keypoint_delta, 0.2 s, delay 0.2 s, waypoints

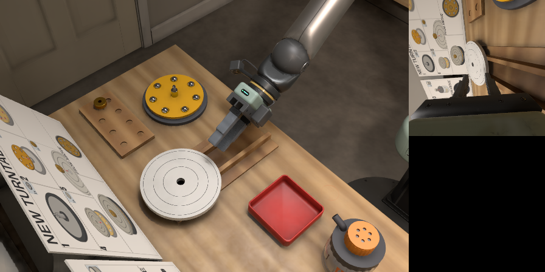R 28 725 535, -64 50 -58, 37 86 34, 37. Base. Camera 1622, 0 80 60, 100 0 0

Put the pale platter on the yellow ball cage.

R476528482487457487505519505 B500500500
